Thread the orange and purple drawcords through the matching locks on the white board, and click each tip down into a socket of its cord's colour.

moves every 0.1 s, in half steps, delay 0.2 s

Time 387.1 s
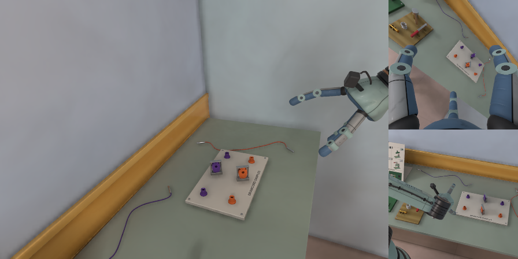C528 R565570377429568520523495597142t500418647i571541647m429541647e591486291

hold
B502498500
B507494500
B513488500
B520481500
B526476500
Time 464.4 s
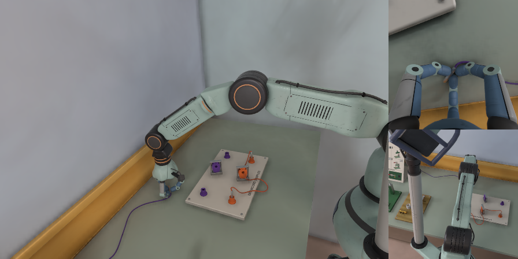C528 R462662438500600501404500473008t500487631i510506631m491506631e535558414

Ri498497499
hold
hold
R500490500
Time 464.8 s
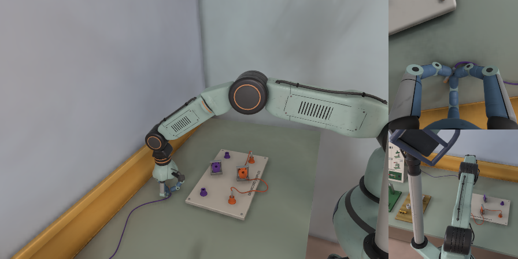C528 R462662438500600501404500473006t500487631i508507630m492506631e535558414

R502476500500502500500t500507496i493494494m508494494
R513456502501506504500t500514491i486490487m515490486
R529444502504510509500t500517487i482488481m518487481
R556440505506514517500t500515489i483488482m518488482
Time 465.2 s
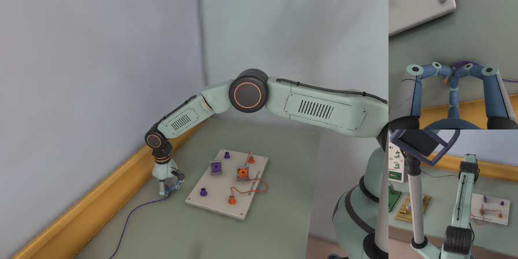C528 R463659438500600501403500474005t500488631i508506630m493506630e536552414

R579442508507518523500t500515490i484488484m516487483
R594448509506520521500t500514491i485488485m515488484
R600456508503520516500i486488486m515488485
R602462510496520503500t500513492i487489487m514488486
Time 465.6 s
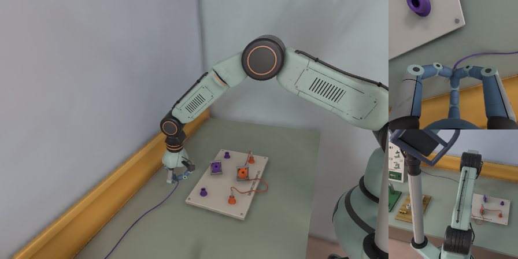C528 R475646440485599506402486485004t500489630i506507630m494507630e550526414

R598468511492522489500t500512492i488489488m513489487
R592474512488522480500t500511493i489490489m512490488
R580482510487520474500t500510494i490491490m511490489
R557494507489514478500i491491491m510491490
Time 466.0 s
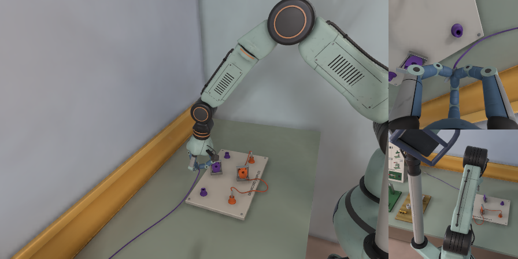C528 R497638442486599506401485502004t500489631i506507630m495507631e563513415

R534504505493510485500t500509494
R517506503t500509495i492492492m509491491
R508504500499502496500
hold
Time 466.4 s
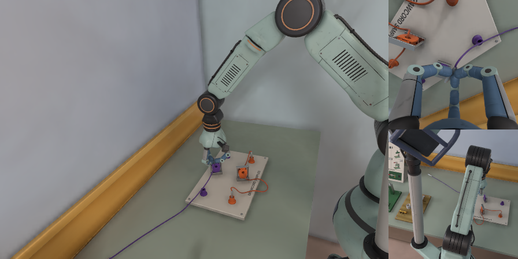C528 R508636444498600501401498512004t500489631i506507630m494507631e565512416

R502502500m508492492
hold
hold
hold
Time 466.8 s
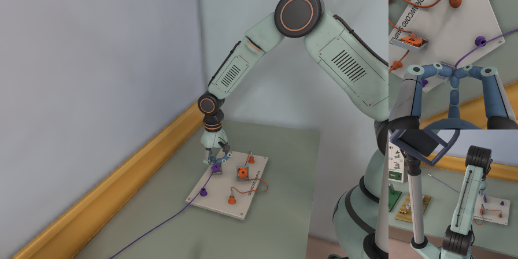C528 R509637444500600501401499513004t500489631i506507631m494507631e564513416

hold
Rt500508495i493492493
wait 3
Rm500496504
Rm482507509
Rm482507509
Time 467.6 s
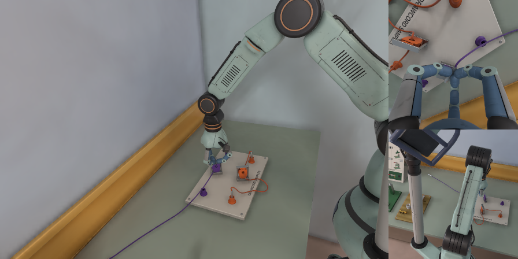C528 R509637444500600501401500513004t500489631i506507631m494507631e564513416

Rm482507508
Rt500506496m481509506
Rm481510504
Rm481511503
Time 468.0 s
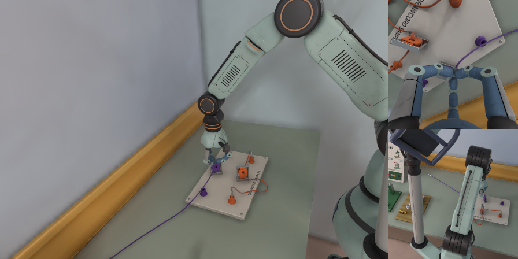C528 R509637444500600501401500513017t500490631i505508631m475515642e564513416

Rm481511501
Ri495491493m480511500
Rm480511498
Rm480512496
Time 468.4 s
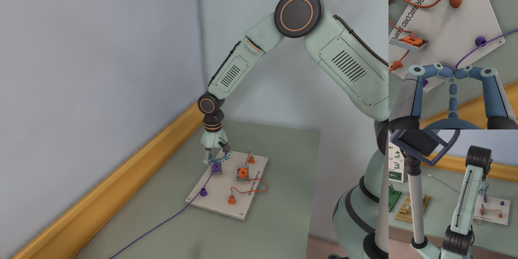C528 R509637444500600501401500513035t500490631i505508631m451528645e564513416

Rm480512494
Rm484510494
Rm487507495
R500504500m491505496
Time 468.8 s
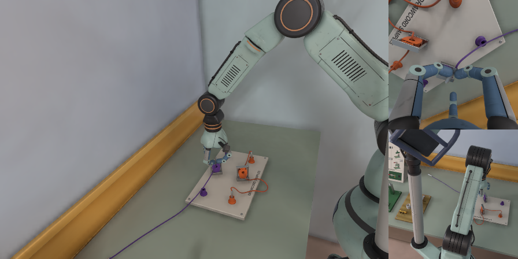C528 R509637444500600501401500513053t500490631i505508631m428542640e564513416

R500516500m493504497
R502530500m494504498
R502538500m494504497
R500538498
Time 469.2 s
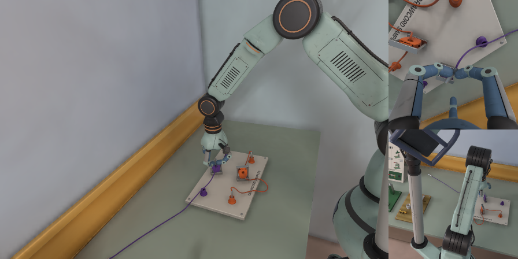C528 R509640444500600500401500513060t500490631i505509631m419547637e563514417

R500534498
R500528500
R500516500
R500508500
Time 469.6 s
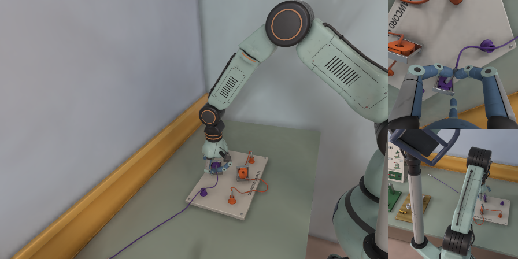C528 R509648444500600500401500513062t500491630i505509631m416549636e560518419

R502504500
hold
hold
hold
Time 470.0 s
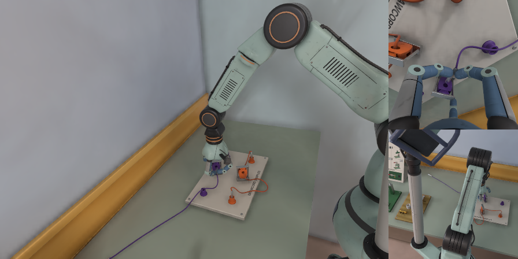C528 R510649444500600501401500513062t500491630i505509631m416549636e559519419

R500502500500492500500m497502498
R502502502500484500500
R502500502502486500500
R502500502502488500500m497501498
R500500500500492500500
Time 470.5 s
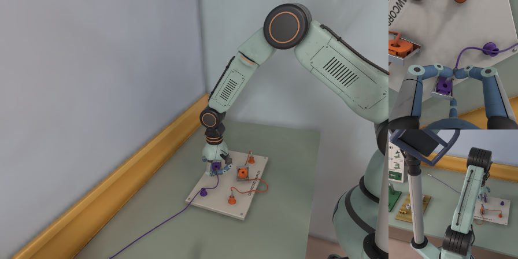C528 R510649444500600501400500505063t500491630i505509631m415549635e559519419

R500500500
hold
hold
R499500506504500499500
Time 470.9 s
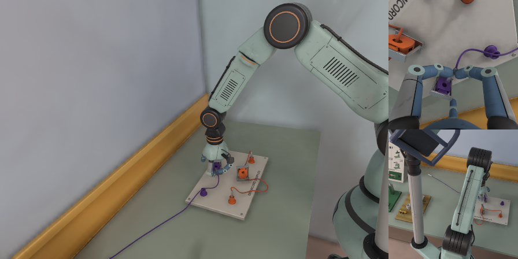C528 R510649444500600501400500501063t500491630i505509631m414549635e559519419

R498500513506500499500
R499500515
R501500514
R500500512
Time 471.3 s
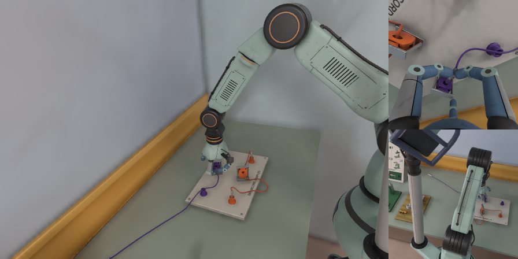C528 R510649446500600504400500501063t500491630i505509631m414549635e559519420

R500500512
R499500515
R499500515
R498500513
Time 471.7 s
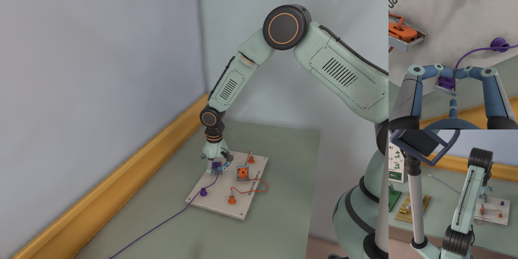C528 R510649449500600503400500501063t500491630i505509631m414549635e559520421

R500500512
hold
hold
hold
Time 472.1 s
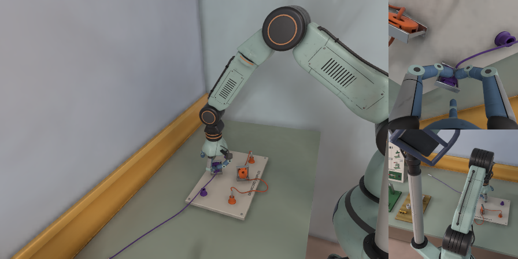C528 R510649451500600503400500501063t500491630i505509631m414549635e559521422

Rt500495505i503502504m497502499
Rt500486509i504502499
Rt500486509m497502498
Rt500490504i505502500m496502497
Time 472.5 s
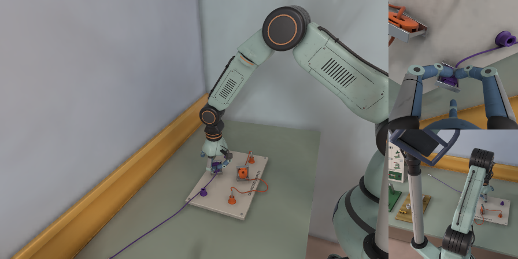C528 R510649451500600504400500501069t500486635i507509632m412551634e559521422

Rt500491502i509502505m496502497
Rt500490502i509502505
Rt500486504i509502504m497502498
Rt500488505i509503504m497502498
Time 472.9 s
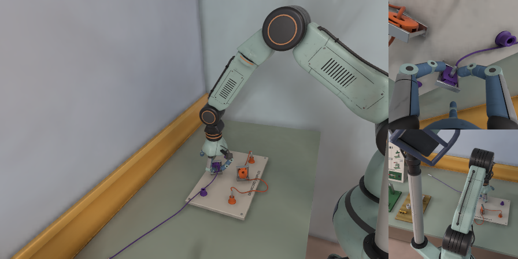C528 R510649451500600504400500501086t500472640i515511634m408553632e559521422

Rt500492504i509503504m497502498
Rt500495503i507503503m497502497
Rt500498502i505502503m497502497
Ri504502502
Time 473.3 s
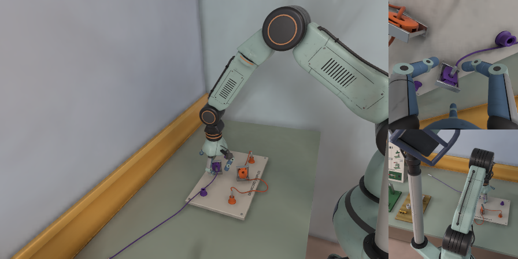C528 R510649451500600504400500501104t500459645i525515639m405555629e559521422

R500500500500502500500i503501503
R500498498500512502500i503501502
R501498494498524502500i502501502
R502496489498532500500t500501500i503502502
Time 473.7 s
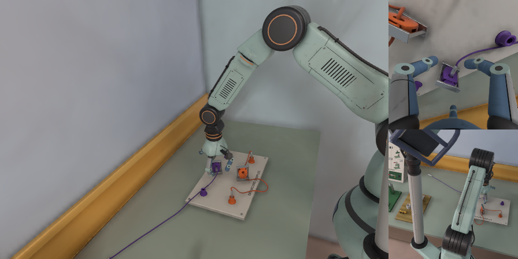C528 R510649451500600504400499505109t500458647i529516642m402556627e559520422

R502496487498536500500
R500496488496536501500i503502502
R500496490496536501500
R500496492498532500500i503502502
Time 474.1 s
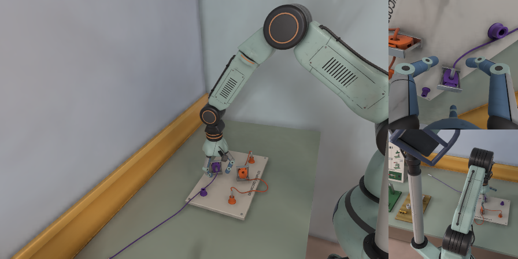C528 R510648449500600502405499530111t500459647i532518644m402556626e560520421

R502498491498524500500t500501500
R501500494498514500500t500501499i503502502
hold
R500500500
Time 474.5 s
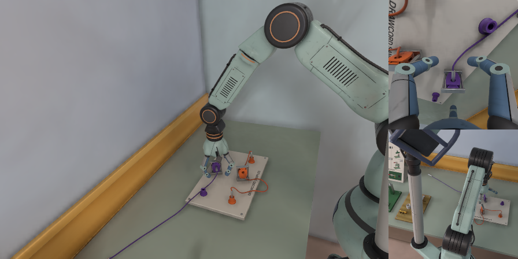C528 R510648447500600500412500547113t500460646i535520646m402557626e560519421

hold
Rt500510500i493496500
Rt500502504i496498502
Rt500503504i496498502
Rt500503503i496498501
Rt500505502i496498501
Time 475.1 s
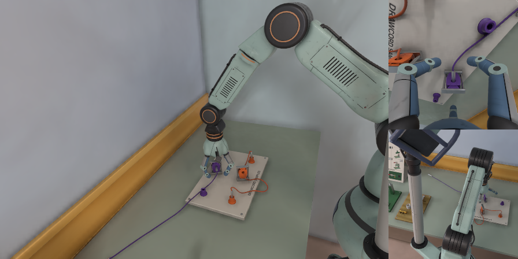C528 R510648447500600500412500547108t500465648i532519648m402557626e560519421

Rt500507501i496498501
Rt500507500i496497501
Rt500509499i496497501
Rt500509499i496497501
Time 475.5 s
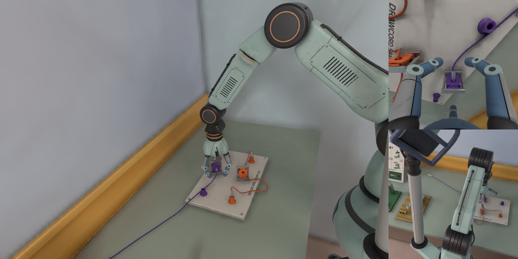C528 R510648447500600500412500547101t500470651i529517649m402557626e560519421

Rt500509499i496498501
Rt500509498i495497500
Rt500510498i494497500
Rt500509498i493496499
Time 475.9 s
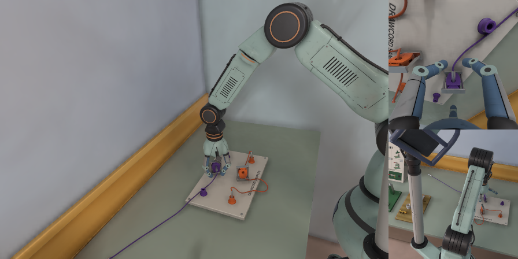C528 R510648447500600500412500547091t500481649i524514651m402557626e560519421

Ri493496499
Rt500503499i493496498
Ri493496498
Ri493496498
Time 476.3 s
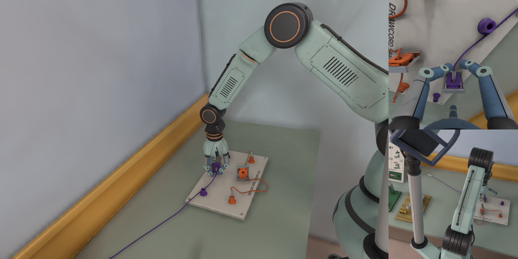C528 R510648447500600500412500547078t500491647i517510650m402557626e560519421

Ri493496498
hold
hold
hold
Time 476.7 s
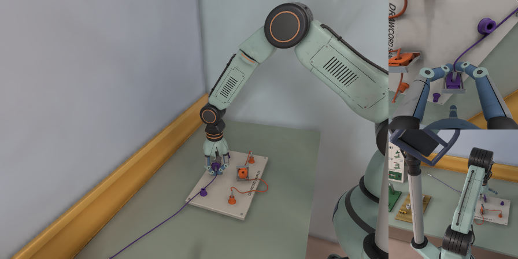C528 R510648447500600500412500547073t500492647i510506648m402557626e560519421

R500500502
R499498506
R498494513500502500500
R499494515
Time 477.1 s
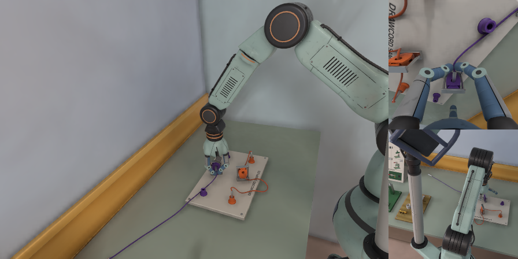C528 R510648447500600500412500547073t500492647i510505648m402557626e560519421

R499496515
R500500508
hold
hold
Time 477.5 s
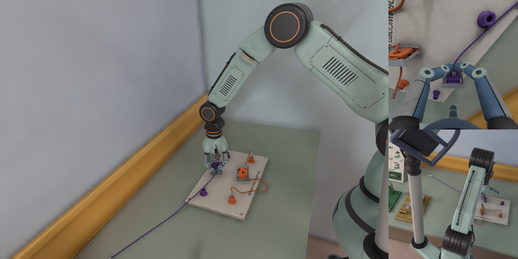C528 R510647450500600500412500548072t500492647i510505648m402557626e560519422

hold
Rt500496500i503502500
Rt500495499i504503500
Rt500495499
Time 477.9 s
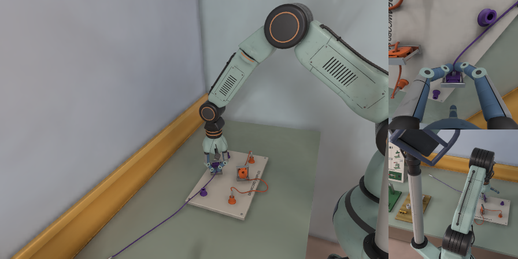C528 R510647450500600500412500548073t500491647i510505648m402557626e560519422

Rt500495499i504503500
Rt500493500i504502499
R500500502t500492501i504502500
Rt500493501i504502499
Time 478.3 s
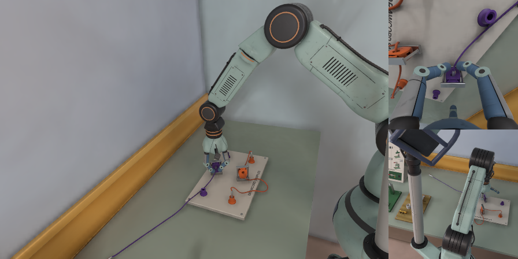C528 R510647450500600500412500548082t500484646i515509648m402557626e560519422

R500500500i504502499
hold
hold
hold
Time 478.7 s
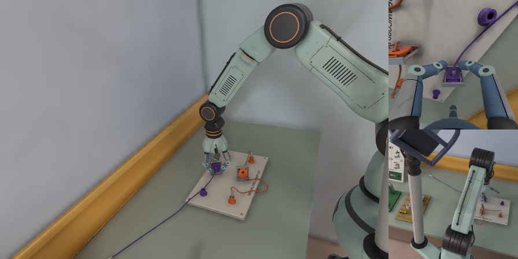C528 R510647450500600500412500548089t500477647i519511646m402557626e561519422

R500482500
R500464500
R502458508494500499500
R500462520485500499500
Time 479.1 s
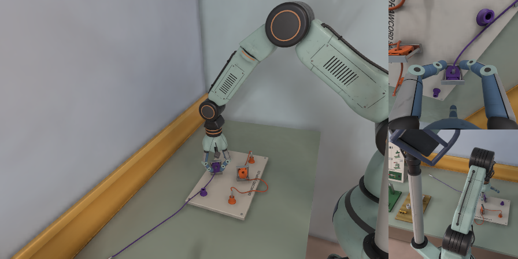C528 R510643450500600500412500548090t500477647i520511646m402557626e562517421

R500476539477502499500
R501494553471502500500
R499510555467500501500
R499520547469500500500
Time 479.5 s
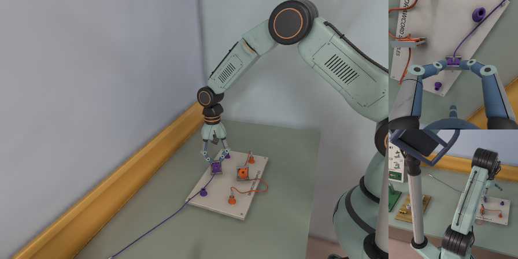C528 R510637457500599485413508548090t500477647i520511646m402557626e564520427

R501532524484500499500
R501542504
R501536494500500500500
R499522496
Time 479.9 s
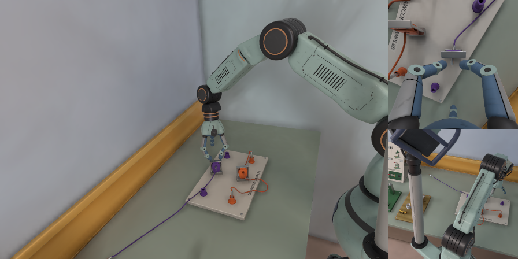C528 R510644463501596471413515546090t500477647i520511646m402557626e561531436

R500512498
R500506498
hold
R500502500
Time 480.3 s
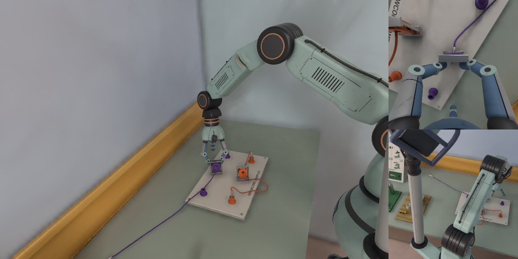C528 R510647462501596471413515546090t500477647i520511646m402557626e560533437

hold
hold
hold
R502500498494500501500
R504500497488500500500
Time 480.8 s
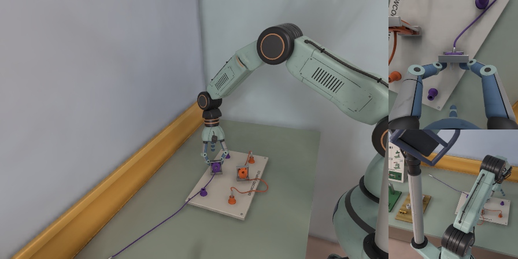C528 R510648462501596471413515546090t500477647i520511646m402557626e560533437

hold
hold
R500500498i501499501
hold
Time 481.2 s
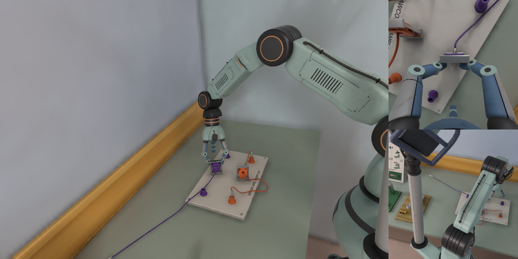C528 R510647462500594466413517546090t500477647i519512646m402557626e560534438

hold
Ri503498501
Rt500505501i501499500m508495508
Ri501500500
Rt500505502m508495508
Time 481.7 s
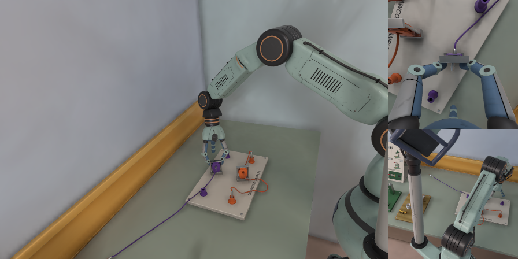C528 R510647462500594466413517546088t500478647i519512647m403556628e560534438

Rt500506501m509495507
Rt500507500i496497501m509495507
Rt500509498m509495507
Rm509495506
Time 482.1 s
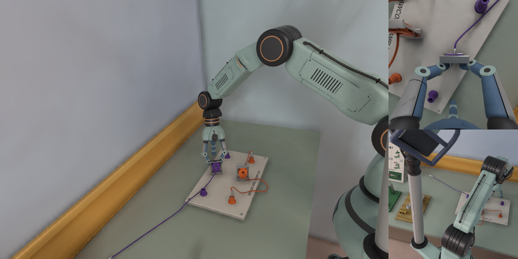C528 R510647462500594466413517546074t500486648i518512647m414549638e560534438

Rm509495506
Ri499498500m510495505
Rm510494505
Ri499498500m510494505
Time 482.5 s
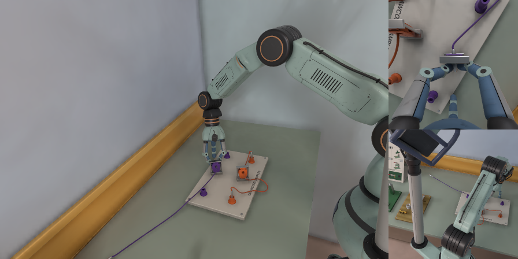C528 R510647462500594466413517546060t500491647i515509648m425544645e560534438

Ri498498500m510494504
Ri498498500m510494504
Rt500501500i498497500m512493504
Rm512493503
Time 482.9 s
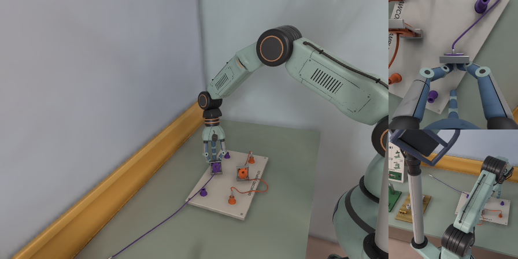C528 R510647462500594466413517546050t500491647i514509648m437537650e560534438

Rt500502499m510494502
R500500502t500503499
Rt500503498m505497500
R500500502t500503498i498498499m504498500
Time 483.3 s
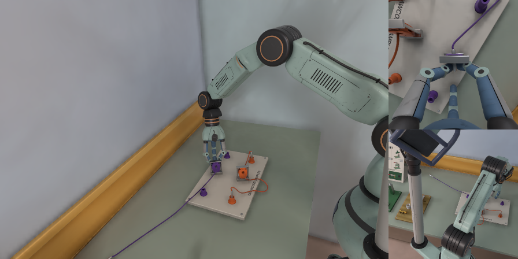C528 R510647462500594466413517546040t500492647i514508649m449530653e560534438

R501500504m504498499
R501500506
R499500506
R499500506
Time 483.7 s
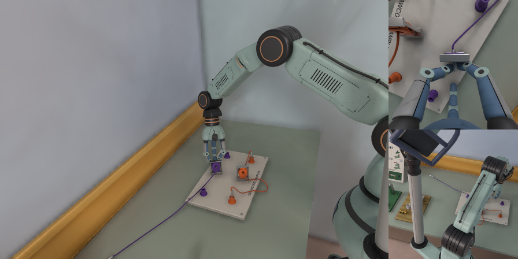C528 R510647463500594466413517546035t500493646i513509649m453527652e560535438

R499500506
hold
R500500502
hold
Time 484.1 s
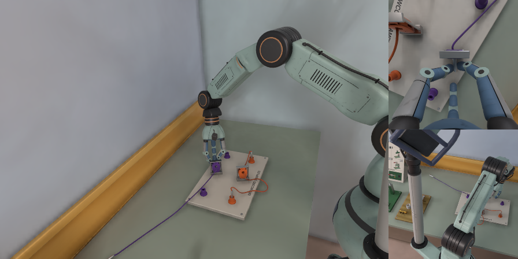C528 R510647464500594466413517546035t500493646i513509649m454527652e560535439

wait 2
R500500508
R499500516
R501500524
R502500528502502500500
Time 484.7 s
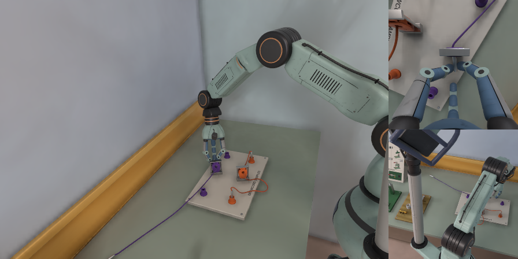C528 R510647466500594466413517545035t500493646i513509649m454527652e560536440

R504500530508508498500
R506502529516512497500
R506504527519516494500
R506504521522516496500
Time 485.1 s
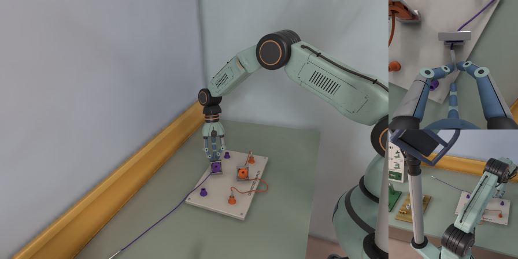C528 R511648472500596472415515551035t500493646i513509649m454527652e561537441

R506504519522516496500
R506504519522518498500
R508506519522518498500
R508506519522516498500
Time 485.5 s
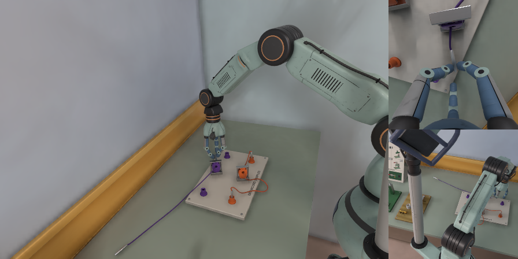C528 R512649478500599487423508564035t500493646i514508649m454527652e562533439

R507510523520516500500
R507516523518516500500
R506518519512510500500
R505518513506504499500
